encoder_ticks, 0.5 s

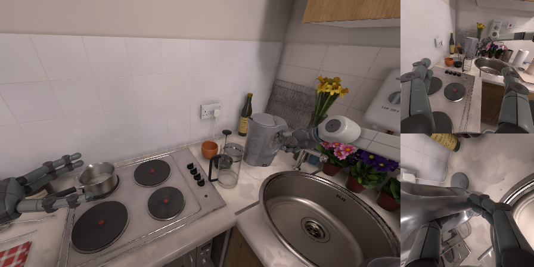R joints 68 112 -78 93 -57 35 -60, 484 -675 191, 72 1 -70, -61 -46 -64, 9, tips 0 -12 144, 12 11 147, -12 17 147. L joints 24 23 -4 117 -83 71 -130, 461 65 330, 20 -98 -7, -98 -21 6, 126, tips 0 75 145, 12 -74 147, -12 -74 147. Torso joints 297. Camera 119 -47 599, 75 -41 -51, -46 -89 3
2825,3317,1158,3111,1395,2445,1360,9,0,-12,144,12,11,147,-12,17,147,2317,2309,1999,3377,1109,2853,571,126,0,75,145,12,-74,147,-12,-74,147,297

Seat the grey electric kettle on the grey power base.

2795,3253,1212,3050,1356,2448,1428,0,0,16,128,12,-12,134,-12,-14,132,2316,2309,2000,3377,1109,2853,569,126,0,75,145,12,-74,147,-12,-74,147,297
